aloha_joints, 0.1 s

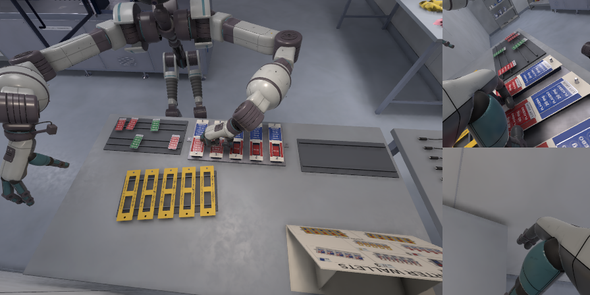R joints 131 45 -79 78 -122 87 -120, 948 -356 159, 0 0 -100, 86 -51 0, 119, tips 21 -14 152, 30 130 154, 6 130 155. L joints 131 51 -95 87 128 -73 -69, 769 216 28, 0 -1 -100, 16 99 -1, 23, tips 24 -28 133, 25 -88 135, 9 -56 82. Torso joints 277. Base. Camera 1284 214 761, -57 2 -82, 8 100 -3
[2.289, 0.883, -1.666, 1.513, 2.231, -1.272, -1.211, 0.19, 0.024, -0.028, 0.133, 0.025, -0.088, 0.135, 0.009, -0.056, 0.082, 2.284, 0.779, -1.378, 1.359, -2.137, 1.521, -2.086, 1.00, 0.021, -0.014, 0.152, 0.030, 0.130, 0.154, 0.006, 0.130, 0.155, 0.277, 0.000, 0.000, 0.000]

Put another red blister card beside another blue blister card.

[2.307, 0.878, -1.652, 1.520, 2.232, -1.288, -1.183, 0.19, 0.024, -0.028, 0.133, 0.025, -0.088, 0.135, 0.009, -0.055, 0.082, 2.284, 0.780, -1.378, 1.361, -2.137, 1.521, -2.086, 1.00, 0.021, -0.014, 0.152, 0.030, 0.130, 0.154, 0.006, 0.130, 0.155, 0.277, 0.000, 0.000, 0.000]
